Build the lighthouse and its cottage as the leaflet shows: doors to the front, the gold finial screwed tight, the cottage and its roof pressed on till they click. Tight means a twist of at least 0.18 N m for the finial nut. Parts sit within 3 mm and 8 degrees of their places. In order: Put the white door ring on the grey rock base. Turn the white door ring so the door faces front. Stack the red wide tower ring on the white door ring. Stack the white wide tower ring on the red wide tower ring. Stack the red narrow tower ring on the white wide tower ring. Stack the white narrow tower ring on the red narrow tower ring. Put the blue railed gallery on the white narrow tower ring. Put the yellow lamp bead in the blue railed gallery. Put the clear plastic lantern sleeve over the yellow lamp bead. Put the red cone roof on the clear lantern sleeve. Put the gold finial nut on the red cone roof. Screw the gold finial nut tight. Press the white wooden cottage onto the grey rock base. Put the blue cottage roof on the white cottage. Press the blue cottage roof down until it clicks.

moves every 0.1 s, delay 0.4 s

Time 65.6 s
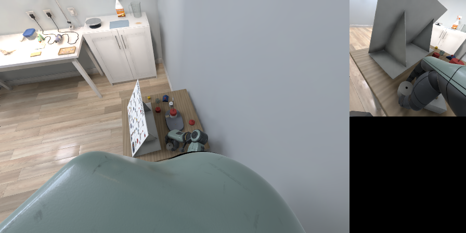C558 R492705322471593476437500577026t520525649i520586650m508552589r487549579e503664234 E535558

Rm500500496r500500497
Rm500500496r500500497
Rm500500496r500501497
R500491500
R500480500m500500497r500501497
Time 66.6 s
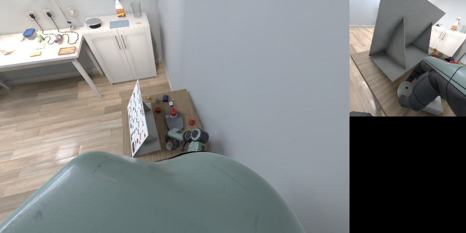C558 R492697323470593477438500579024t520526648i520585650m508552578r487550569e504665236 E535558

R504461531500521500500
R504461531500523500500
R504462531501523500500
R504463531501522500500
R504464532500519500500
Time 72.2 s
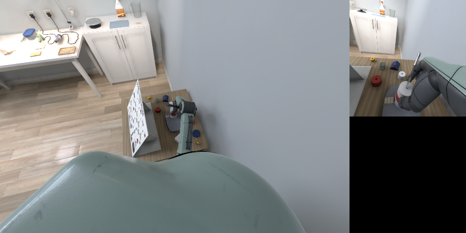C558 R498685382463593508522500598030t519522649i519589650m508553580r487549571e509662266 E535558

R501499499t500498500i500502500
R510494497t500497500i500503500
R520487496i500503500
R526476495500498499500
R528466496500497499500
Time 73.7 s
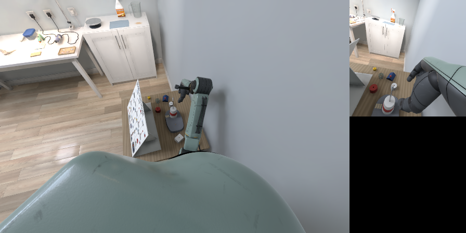C558 R504648384468595502505500600035t519519648i519594650m508552589r487548580e514652292 E535558

R465533518501496499500
R467537516501496499500
R472541512501498499500
R478545507
R487549500502503501500
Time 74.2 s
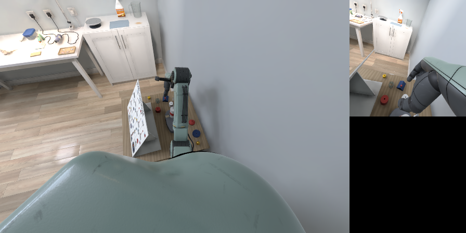C558 R481652395470595498498501600035t519519648i519594650m508552589r487548580e504650296 E535558

R494551493502507502500
R501547489501508503500
R504540489501506503500
R504531491501505502500
R503521493501504501500
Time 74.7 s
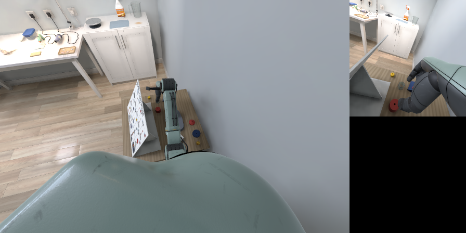C558 R469676399471596499498501600035t519519648i519594650m508552589r487548580e501654288 E535558

R501510496
R501503499
hold
hold
R499508504
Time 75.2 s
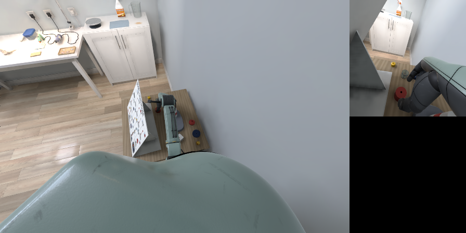C558 R470694394468595503508500600035t519519648i519594650m508552589r487548580e502658278 E535558

R497515507t500502500i500498500
R496518506t500503500i500497500
R496519504500500500500t501508499i501493499m500500498r500500498
R497518501t500501500i500499500m500500501r500500501
R498514500t500499500r500500501
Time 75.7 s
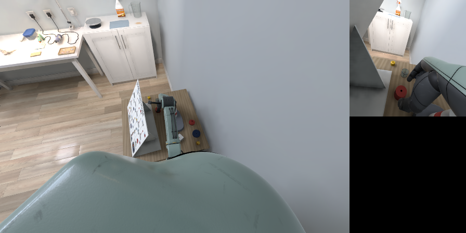C558 R469696395468595503508500600035t519519648i519594650m508552589r487548580e501658280 E535558

R499508500r500500501
hold
hold
R500500500t500502500i500498500
Rt500505500i500495500
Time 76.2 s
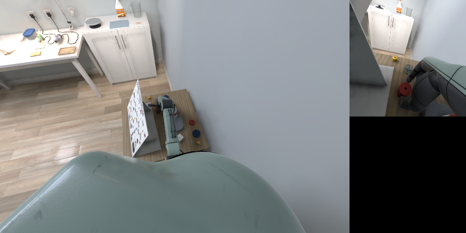C558 R468705397468595502507500600031t519522648i520591650m508552590r487548580e501658280 E535558

hold
Rt500504500i500495500
Rt500504500i500495500
Ri500495500
Rt500503500i500499500
Ri501496499m500500499
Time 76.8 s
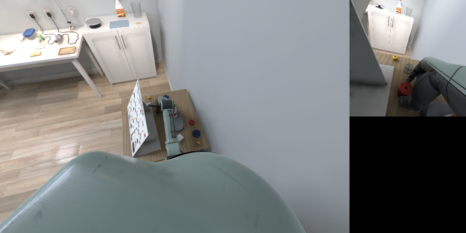C558 R468706397468595503508500600025t519526648i520587650m508552590r487548580e501658280 E535558

Rt501508499i501491498m500500497r500500497
Rt501512498i502487497m500499496r500500496
Rm500500496
Rt501513497i502487497m500500496r500500496
Rm500500496
Rm500500496r500500497
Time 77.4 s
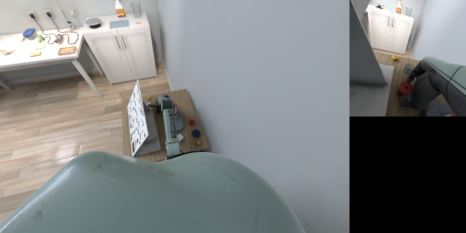C558 R468705397468595503508500600022t519527649i520583650m508552588r487548578e501658280 E535558

Rm500500496r500501497
R500498499
R502489497m500500496r500501497
R505478496
R506464498500499498500m500501497r500501497
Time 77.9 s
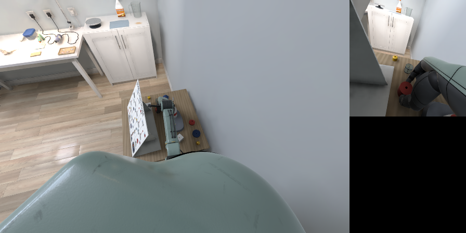C558 R468706397468595503508500600021t519528648i520583650m508552582r487549573e501658280 E535558

R505454502499498497500
R502451507499499497500
R501451509499503497500m500501499r500501499
R501451503500511500500
R503451494500518504500
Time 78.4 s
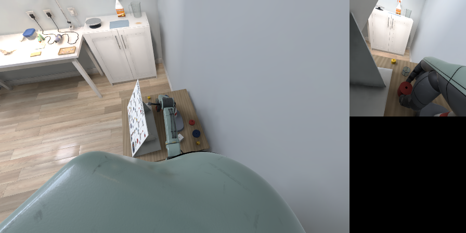C558 R470693396469595503507499600021t519528648i520583650m508552577r487550569e501657281 E535558

R512453487500517503500
R520455485499513500500
R525458485499510498500
R527459485499509498500
R529462484498510498500
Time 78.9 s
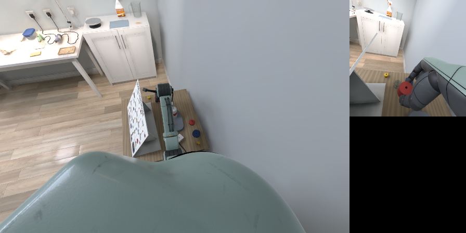C558 R472666396470595508525500597022t519528648i520583650m508554576r487551567e499655287 E535558

R531467483498510499500
R530482484499512500500
R527499486500513502500
R521508490501510502500
R514509494501507501500
